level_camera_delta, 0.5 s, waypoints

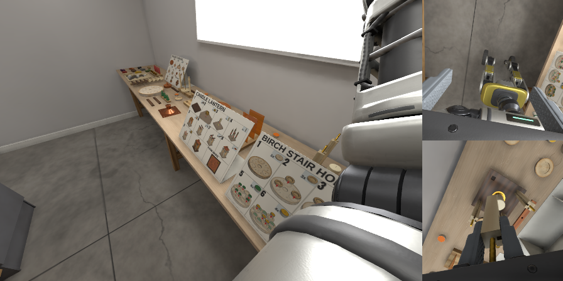R 543 204 359, 0 100 0, -19 0 -98, 22. L -277 -35 46, 0 100 0, 82 0 57, 110. Base. Head -35 40. Camera 1372, 0 64 77, 100 0 0

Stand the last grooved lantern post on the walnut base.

R525610489500573500478 L500500499 B500500500
